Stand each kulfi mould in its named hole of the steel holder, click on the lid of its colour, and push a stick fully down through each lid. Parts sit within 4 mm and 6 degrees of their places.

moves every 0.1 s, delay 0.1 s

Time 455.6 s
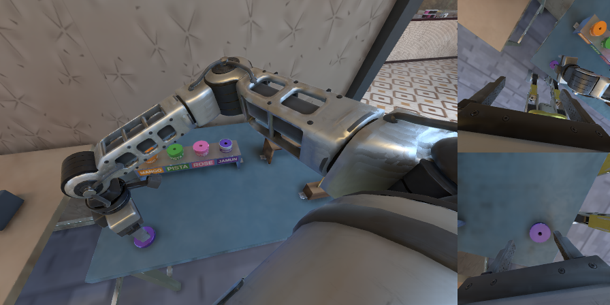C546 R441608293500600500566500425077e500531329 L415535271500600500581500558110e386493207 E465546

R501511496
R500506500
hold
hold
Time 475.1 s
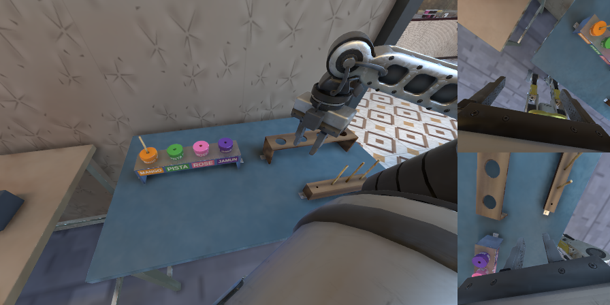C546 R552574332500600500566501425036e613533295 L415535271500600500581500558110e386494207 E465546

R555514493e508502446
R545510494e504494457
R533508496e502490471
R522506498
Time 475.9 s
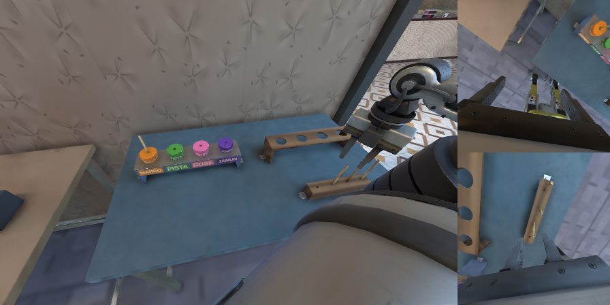C546 R582581328500600500566500425036e617532265 L415535271500600500581500558110e386493207 E465546

hold
hold
R500506500
R499512500
R499520500
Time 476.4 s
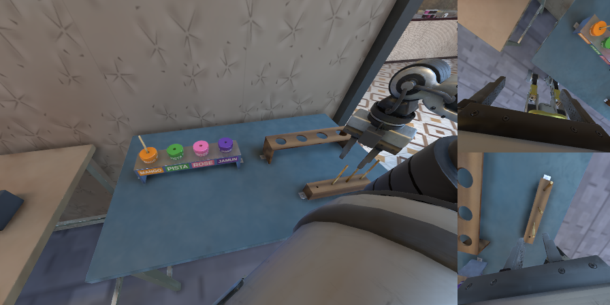C546 R582582328500600500566500425036e618532265 L415535271500600500581500558110e386493207 E465546

R500527500e500502499
R500527500e500505499
R500523500
R500516500
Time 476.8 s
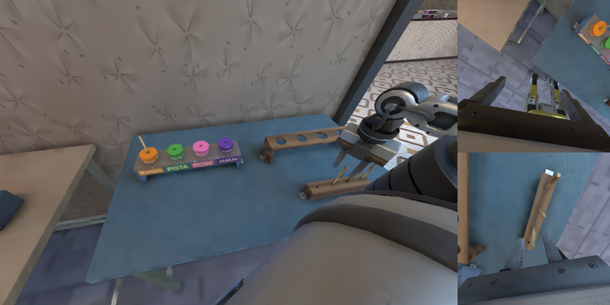C546 R582592328500600500566500425036e617533265 L415535271500600500581500558110e386494207 E465546

R500510500500500500464
hold
R500501500
hold
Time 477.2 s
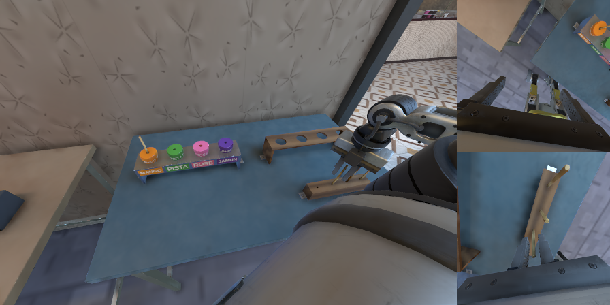C546 R582598328500600500566500425005e617533266 L415535271500600500581500558110e386494207 E465546

R500499500
R500492500
R500483500
R500474500e500500498
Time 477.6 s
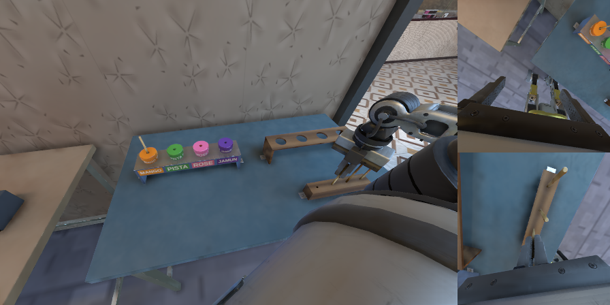C546 R582595328500600500566500425005e617533265 L415535271500600500581500558110e386494207 E465546

R497469500e500501501
R484472503e501498513
R469479506e500499528
R454484509
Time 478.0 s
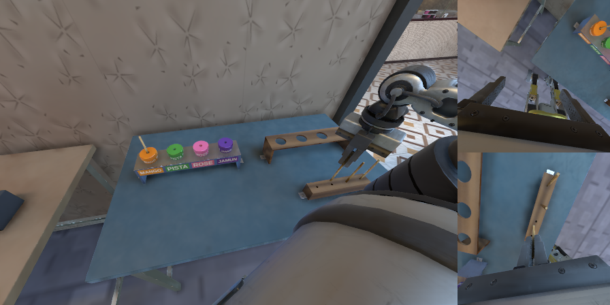C546 R577583329500600500566500425005e617532267 L415535271500600500581500558110e386493207 E465546

R443486512
R438488513
R436489513
R436491512
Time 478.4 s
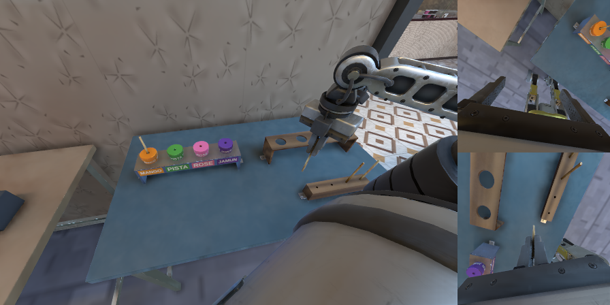C546 R553577334501600500566500425005e614530291 L415536271500600500581500558110e386494207 E465546

R437491512
R437490513
R436490513
R436491512
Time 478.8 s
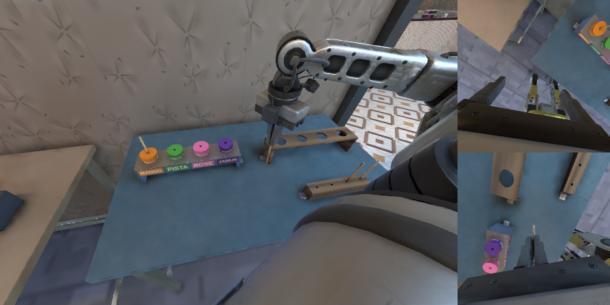C546 R525573339501600500566500425005e597526320 L415536271500600500581500558110e386494207 E465546

R436491512e442487538
R436490513
R437490513
R437491513
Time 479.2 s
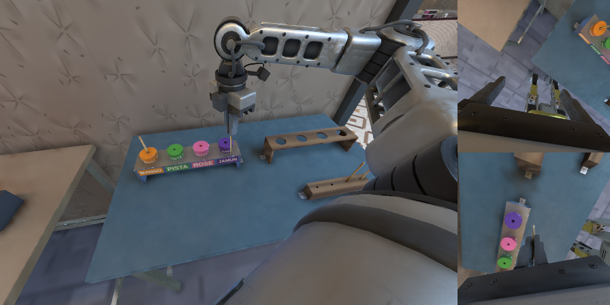C546 R497569344501600500566499425005e572520337 L415535271500600500581500558110e386494207 E465546

R437491513
R439492513
R443495512
R453499510
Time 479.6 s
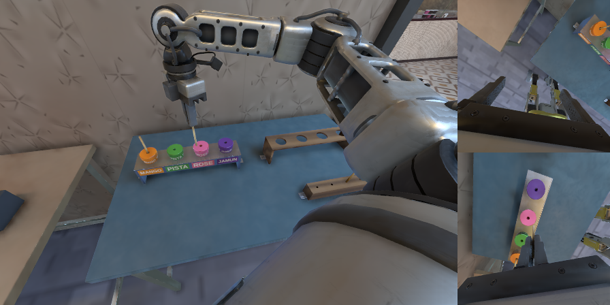C546 R470565349501600500566499425005e544518342 L415535271500600500581500558110e386494207 E465546

R465503508
R479506506
R489508504
hold
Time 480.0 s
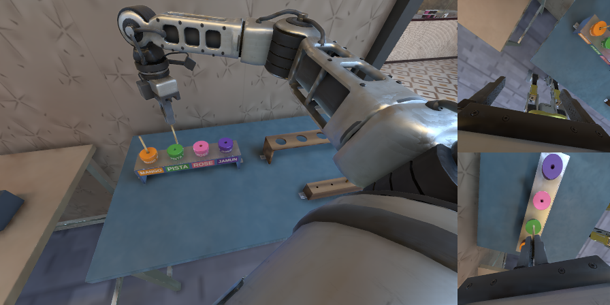C546 R456566352500600500566500425005e528518341 L415535271500600500581500558110e386494207 E465546

hold
hold
hold
hold
R497501498
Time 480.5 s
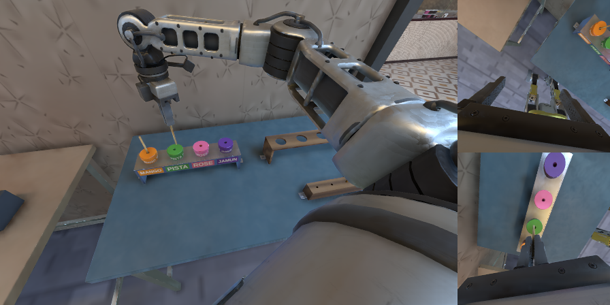C546 R456567352500600500566500425005e527518341 L415535271500600500581500558110e386494207 E465546

R495503495
R495506495
R497508497
R499511498
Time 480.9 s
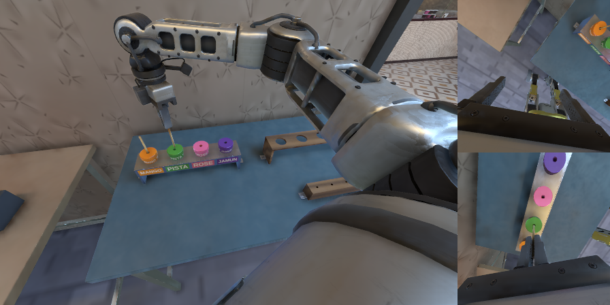C546 R454569351500600500566500425005e525519340 L415535271500600500581500558110e386494207 E465546

R500514499
R500520500
R500527500
R500532500
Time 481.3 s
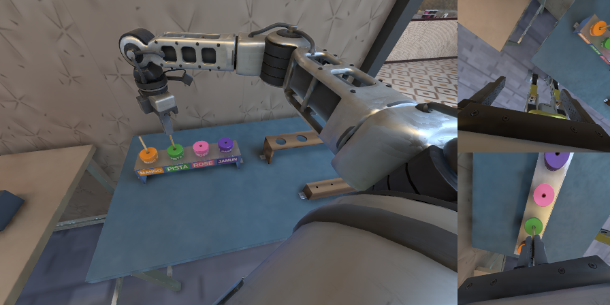C546 R454576350500600500566500425005e525522341 L415535271500600500581500558110e386494207 E465546

R500533500e500511500
R500527500
R500519500
R500511500
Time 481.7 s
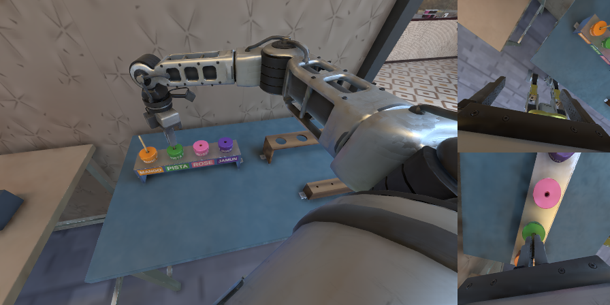C546 R454587350500600500566500425005e525526341 L415535271500600500581500558110e386493207 E465546

R500509500
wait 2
R500506500
R500503500499500500531
R500502500
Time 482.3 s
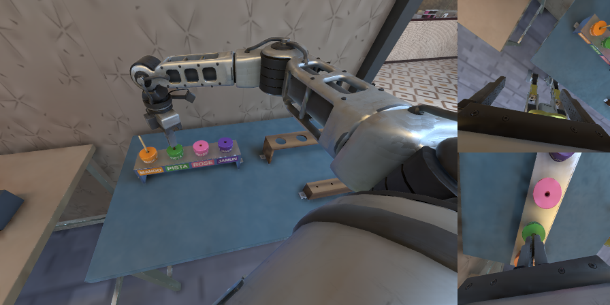C546 R453587350500600500566500425005e525526341 L415535271500600500581500558110e386493207 E465546

R500501500500500500500
hold
R500498500
R500492501
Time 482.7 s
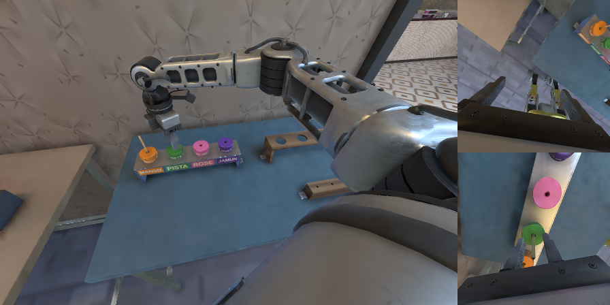C546 R454587350500600500566500425036e525526341 L415535271500600500581500558110e386493207 E465546

R500483500
R501469500
R503458499
R507450499
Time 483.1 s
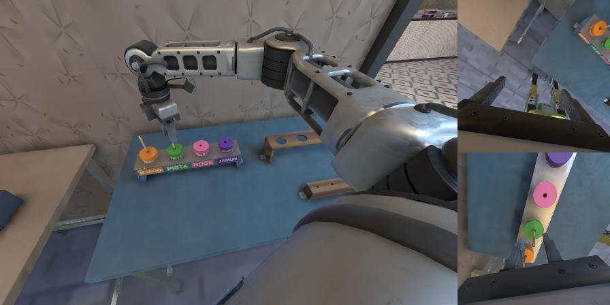C546 R454577350500600500566500425036e525523341 L415535271500600500581500558110e386493207 E465546

R512448499
R517456498
R522469496
R530485496
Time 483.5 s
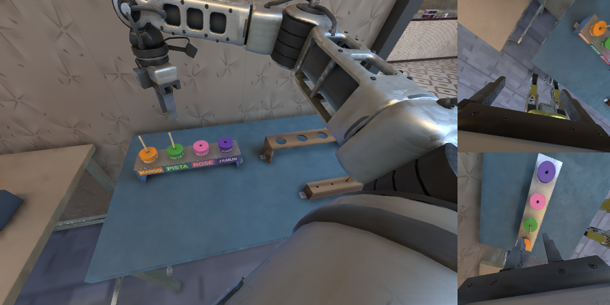C546 R460557349500600500566500425036e530513341 L415535271500600500581500558110e386493207 E465546

R537497495
R547506493
R555509492
R559511492
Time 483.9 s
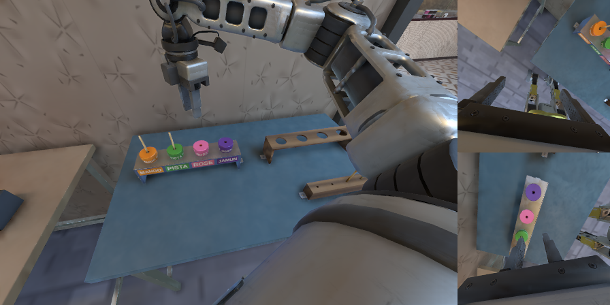C546 R478556347500600500566501425036e546513342 L415535271500600500581500558110e386493207 E465546

R561511491
R561511491e560508481
R561510491
R561510491
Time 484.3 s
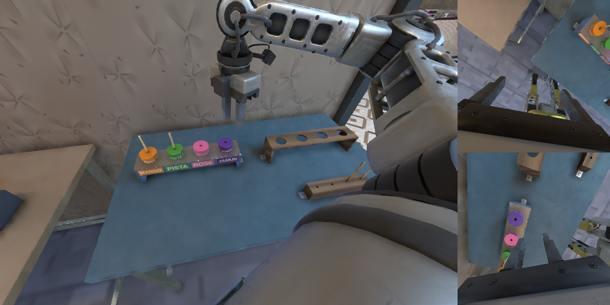C546 R505561343499600500566501425036e572518336 L415535271500600500581500558110e386494207 E465546

R561511491
R561511491
R561511491
R561510492
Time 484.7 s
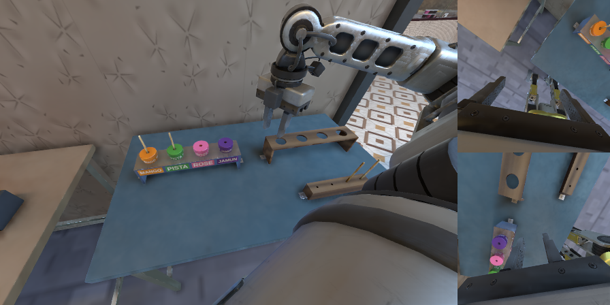C546 R531565339499600500566501425036e596524320 L415535271500600500581500558110e386494207 E465546

R561510492
R561510491
R561511491
R560511491e516498441
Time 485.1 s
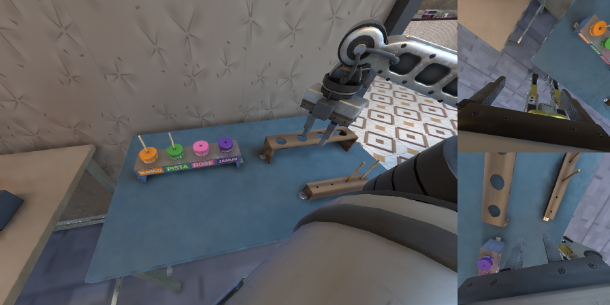C546 R558570336499600500566500425036e613530295 L415535271500600500581500558110e386494207 E465546

R560510491e511492443
R558509492e505497452
R553510493
R541513495
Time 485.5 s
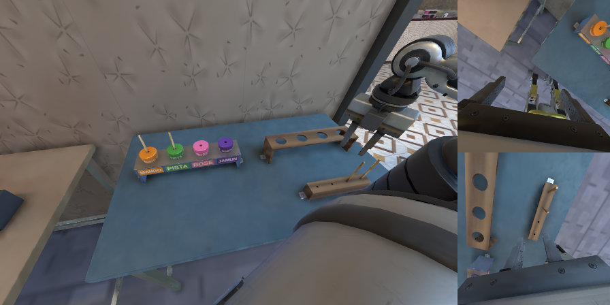C546 R584574332500600500566500425036e618529271 L415535271500600500581500558110e386494207 E465546

R529514496
R516513498
R507511499
hold
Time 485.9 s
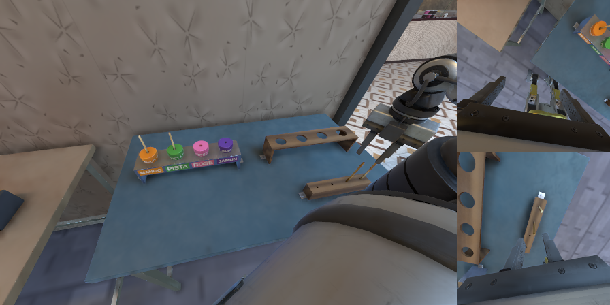C546 R595581331500600500566500425036e617530262 L415535271500600500581500558110e386493207 E465546

R500501500
hold
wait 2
R500505500
R500512500
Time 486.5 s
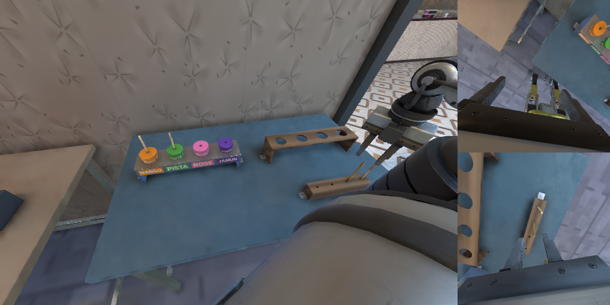C546 R595581331500600500566500425036e617530262 L415535271500600500581500558110e386493207 E465546

R500521500e500505498
R500527500e500506499
R500527500e500504500
R500523500e500503501
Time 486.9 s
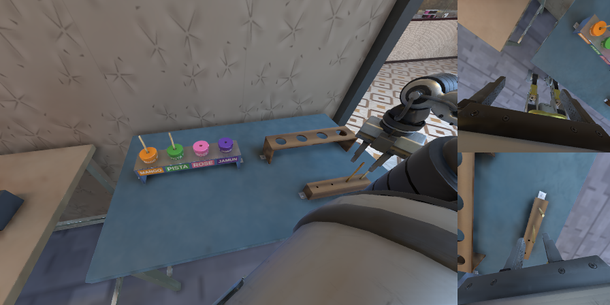C546 R595589331500600500566500425036e617531262 L415535271500600500581500558110e386493207 E465546

R500516500e500502501
R500509500500500500464e500503500
R500504500
hold
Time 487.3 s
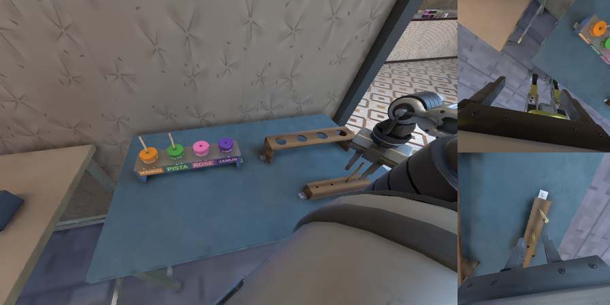C546 R595597331500600500566500425019e617533263 L415535271500600500581500558110e386494207 E465546

hold
R500499500
R500493500
R500485500
R500476500
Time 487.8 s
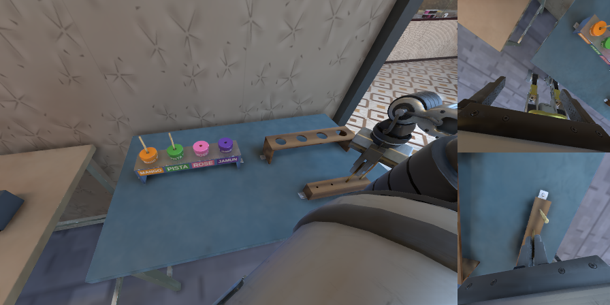C546 R595596331500600500566500425005e617532263 L415535271500600500581500558110e386494207 E465546

R497470501
R487472503e501500506
R474478506
R459483510
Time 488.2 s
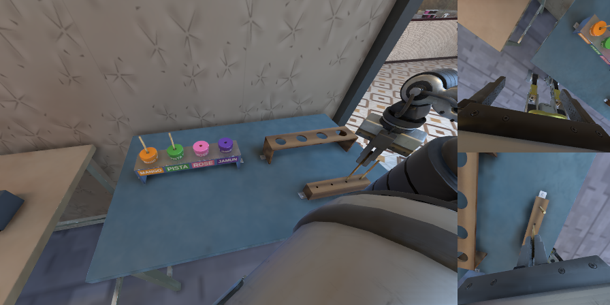C546 R591584332500600500566500425005e618531266 L415535271500600500581500558110e386494207 E465546

R447485512
R442487513
R440489513e492499553
R440491513e485499558
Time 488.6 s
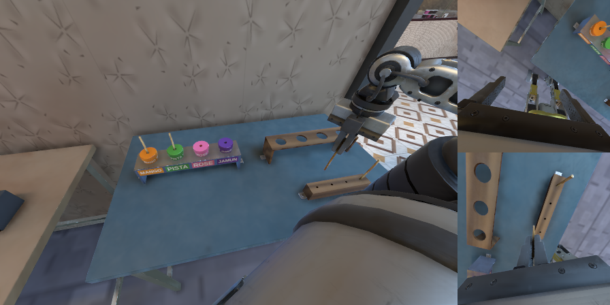C546 R572578336501600500566500425005e617529280 L415535271500600500581500558110e386494207 E465546

R439491514e478496561
R440491514
R440490514
R440490513
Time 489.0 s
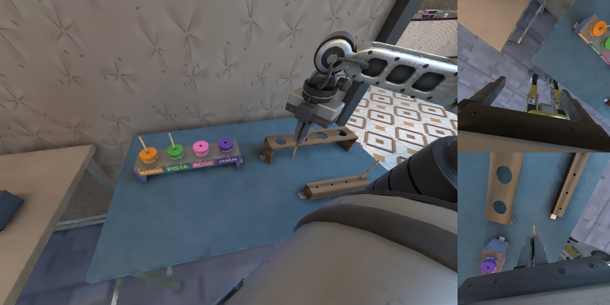C546 R545574342501600500566499425005e607527307 L415535271500600500581500558110e386494207 E465546

R439490513
R439490514
R439490514
R440491513e446491531
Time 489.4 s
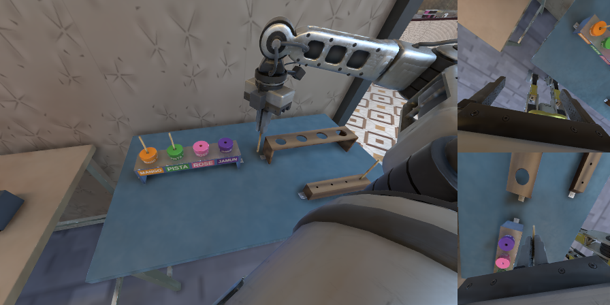C546 R518569347501600499566499425005e587524329 L415535271500600500581500558110e386494207 E465546

R440491513e445490525
R442492513e446491519
R447495513
R457500511
